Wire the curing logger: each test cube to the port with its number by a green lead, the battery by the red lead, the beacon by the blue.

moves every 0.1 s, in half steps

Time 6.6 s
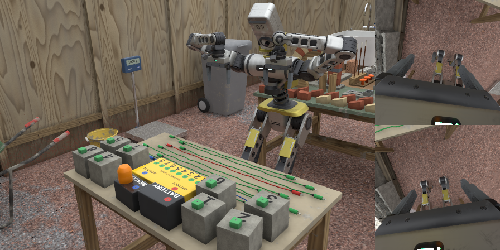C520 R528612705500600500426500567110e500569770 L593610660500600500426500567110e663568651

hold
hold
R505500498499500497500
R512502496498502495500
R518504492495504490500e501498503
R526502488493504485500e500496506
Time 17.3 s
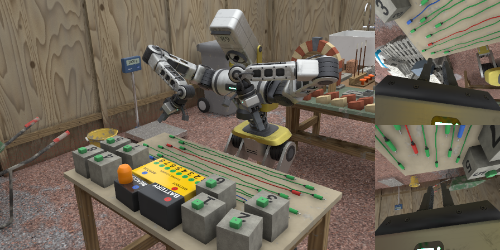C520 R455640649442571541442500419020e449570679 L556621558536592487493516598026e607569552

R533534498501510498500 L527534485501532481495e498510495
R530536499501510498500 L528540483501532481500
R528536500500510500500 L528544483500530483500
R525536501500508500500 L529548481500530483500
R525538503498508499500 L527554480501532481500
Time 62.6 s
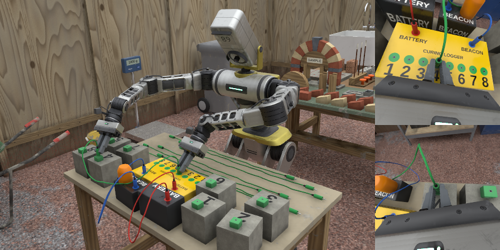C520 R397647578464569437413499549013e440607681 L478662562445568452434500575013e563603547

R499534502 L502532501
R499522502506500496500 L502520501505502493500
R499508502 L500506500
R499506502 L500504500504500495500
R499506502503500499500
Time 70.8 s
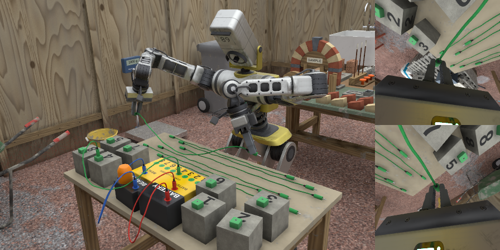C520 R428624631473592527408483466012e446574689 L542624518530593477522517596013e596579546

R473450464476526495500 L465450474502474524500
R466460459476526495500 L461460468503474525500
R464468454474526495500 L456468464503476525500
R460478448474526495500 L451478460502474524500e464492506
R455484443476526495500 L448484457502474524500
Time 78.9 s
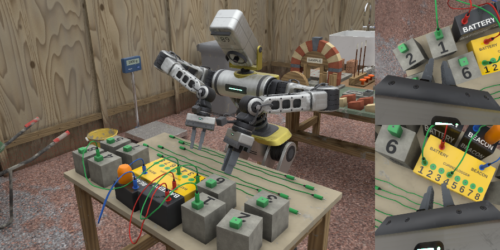C520 R494643570477589460403481514020e466572646 L519633501462588472476520595020e606591544

R467484558530484505500 L546502520497518469500e507486505
R465488559530484505500 L547506518496518471500
R464490557530484505500 L547506518496518471500
R466490556531484508500 L546508520497518469500
R467492554531482508500 L544510519497518469500
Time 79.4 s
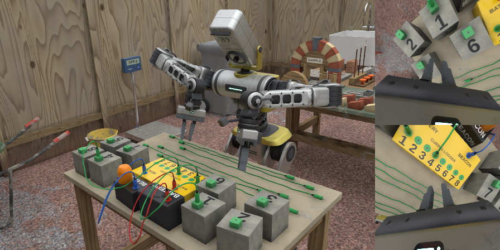C520 R485639586476596483404475492020e461570654 L532634506484595473500527596020e609588545

R467496554530482505500e491494518 L544512519496518471500
R469500553530484505500e494494515 L544512519496518471500
R470504551529484507500e494498511 L544512519497518469500
R471506549529484507500e495500507 L542514518497518469500
R471508549529484507500 L540518517496518471500
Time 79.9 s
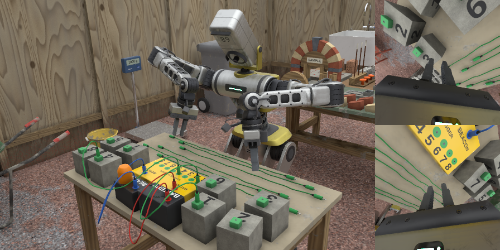C520 R476640600472596505408475470020e458569658 L544638511507595471524527593020e610587545

R472510547529484507500 L542518518494518470500
R474514546530484505500 L542520518495518468500
R475518544530484505500 L540520517497518469500
R475520544529482507500 L539524517498518471500
R476522542529482507500 L538526519496518471500e502498501
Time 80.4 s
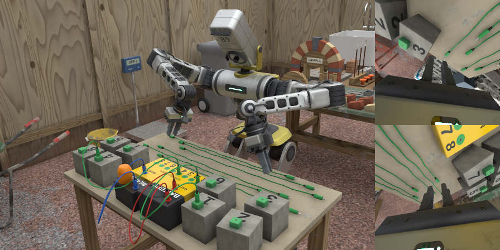C520 R469644613464589526416481449020e457571658 L556644516528589464547520586020e612588545

R476526540529484507500 L538530519497518469500
R478534536529484507500e504512482 L535536515497518469500
R480540535530482505500 L532544512496518471500
R482548532530484505500 L528550511496518471500
R484558526528486506500 L524558511495516473500
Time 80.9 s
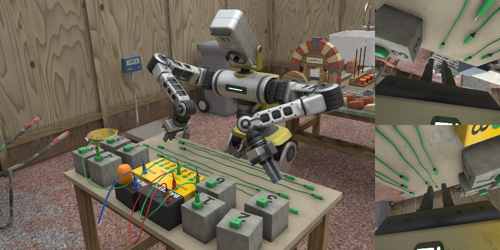C520 R463654622455578542425493434020e457576653 L564654520543578455564508577020e609590544

R487560517521488506500 L517562506498514478500
R492556510516490504500 L509558504498512482500
R498538506510494502500 L504540501
R499516502 L502518501500502496500
hold
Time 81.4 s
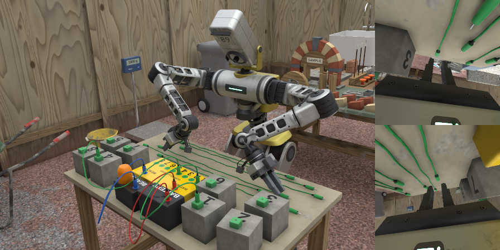C520 R461666624449571549431500428020e458585647 L567666521550571450571500571020e604595542

hold
R497502503 L503500497e502496501
R480510520 L521510478e518500503
R462522539 L539520459e541516505
R459532540 L542530458499498502500e541528505
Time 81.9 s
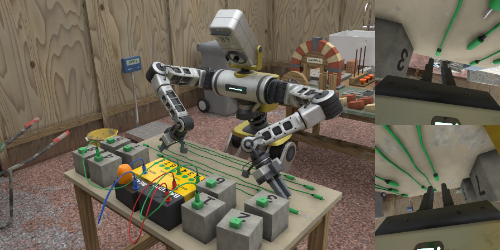C520 R456669630449571549431500428020e455585650 L572669515550571450570500571020e608596543

R466538532 L534536468e533532504
R480538518e479534516 L520536482500500500500e516532504
R493534506e487538506 L507534494
R499526502 L501526498
R500516500 L500518500
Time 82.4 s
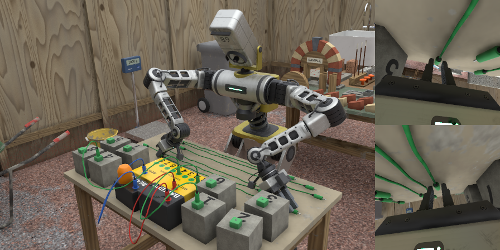C520 R452678633449571549431500428020e451592653 L576678512550571451570500571020e611603543

R501508498 L500510500
hold
hold
R500502500500500500480 L498502499500500500480
hold
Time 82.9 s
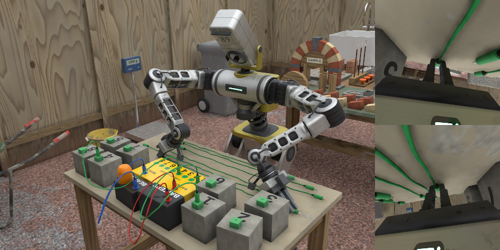C520 R452678633449570549431500428012e451593653 L576678512550571450570500571013e611603543

L498502499
hold
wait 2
R502472494498500499500 L495472502501498503500
R504442489494502498500 L488440504500496504500
R503416486490508498500 L486416503501492509500
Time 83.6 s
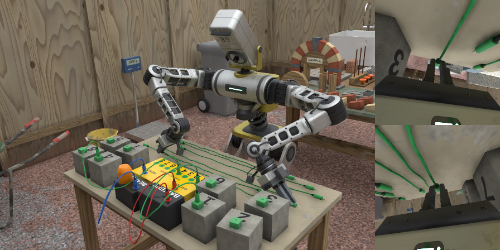C520 R453670632450572548430498429012e451589655 L574670512549572452569502573013e612601543

R502406484488516498500 L485406501502486511500
R499402480484522498500e501442537 L481402499504482517500
R495404479480524497500e502446541 L480404497505478521500
R493410478476526495500e501456543 L479412492504476523500
R491418478475526497500e500466539 L478418490503474525500
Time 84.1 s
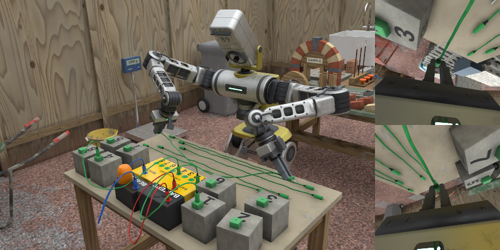C520 R452644626463583542416489447012e451575666 L569644511543583464552510585013e616594545

R488424476475526497500e502470533 L477422487503474525500
R486428475475526497500 L476426484504476523500
R484432475475526497500 L474432484504476523500
R482436474476526495500 L473436481503476525500e480472501
R478442468476526495500 L469442475503476525500
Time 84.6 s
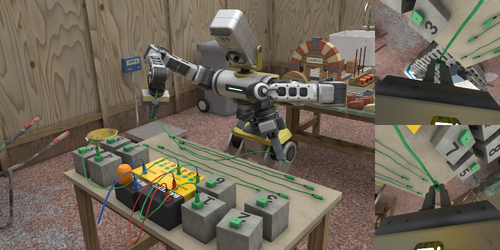C520 R448625619475592530405483473012e451568674 L562625507529593476527516595013e613587546

R471450463475526497500 L464450471503476525500
R465458457477526498500 L457460467503478525500
R461466451477526498500e508496486 L453466461503478527500
R457476445475526497500e507500477 L447476454501478526500
R450482440475526497500e506508472 L442484450500480528500
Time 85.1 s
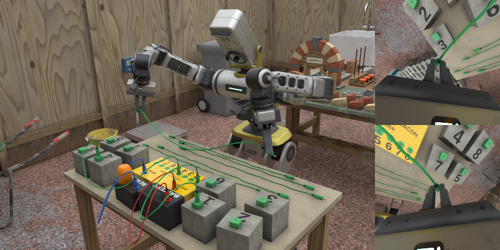C520 R437615606484598513401484502012e453567671 L549615496510598483502517599013e601583545

R445492436475526497500e505516463 L433490451502480529500
R440498437475526497500e506522462 L424496458502480529500
R437502451475524497500 L410500483501480526500
R436506465479522499500 L401504507502482522500
R442508483483518500500 L401504531502484518500
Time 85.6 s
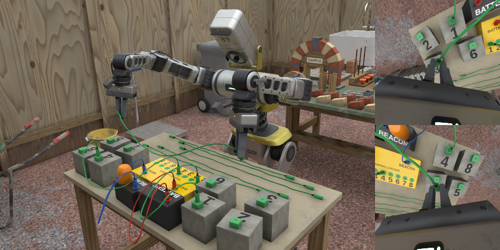C520 R421615592488599495404490528012e454573661 L525615491489598486481512597013e584582545

R452508492485514499500 L406506546501486515500
R456506503487510499500 L412506559501490513500e477500504
R460508509492508499500 L414506564502492511500e474494507
R463510514494508500500 L418508565503492508500e468494511
R466510517494508500500 L421508568503492508500
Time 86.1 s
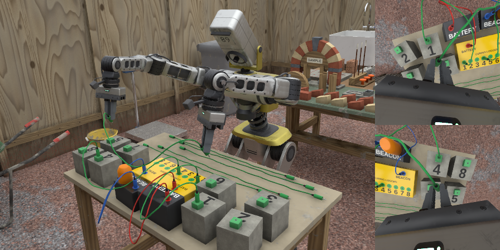C520 R409617594488599487407494537012e452577662 L501617507481597486470508595013e575582547

R470508518494506500500 L424508572502494507500
R471508519494506500500 L425508574502494505500
R471508521496506500500 L426508572502494505500
R471510521496504500500 L427508575502494505500
R471508519494504500500 L429508576502496505500e452494525
